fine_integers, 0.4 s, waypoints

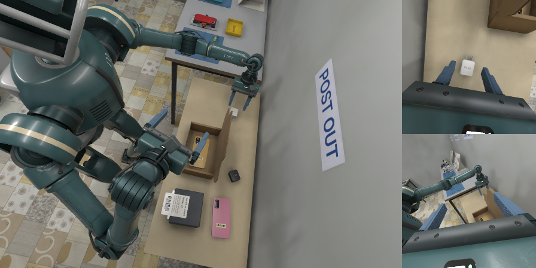R 386 -95 399, 25 92 -30, 96 -28 -5, 110. L 578 250 80, -3 -41 -91, -100 9 -1, 60. Base. Camera 419 -342 862, 3 45 -89, 97 20 13
38647,-9543,39913,-16763,-12136,-11751,11000,57827,24976,7997,18845,-20696,4164,6045,0,0,0

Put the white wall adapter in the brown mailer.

38622,-9523,39926,-16756,-12139,-11749,11000,57628,24726,1685,18823,-20686,4181,6045,-21,-6,0
